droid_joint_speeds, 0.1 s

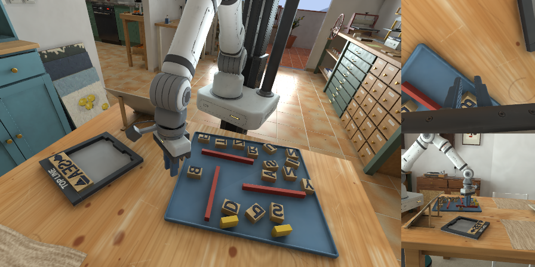R joints -14 37 99 0 43 32, 600 132 68, 2 0 -100, -31 -95 -1, 21. Torso joints 422. Base. Camera 865 386 460, -68 -43 -59, -58 81 8

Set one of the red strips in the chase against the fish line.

[-0.44, -0.18, 0.38, 0.00, -0.20, -0.96, 0.81, 0.000, 0.000, 0.000, 0.00]
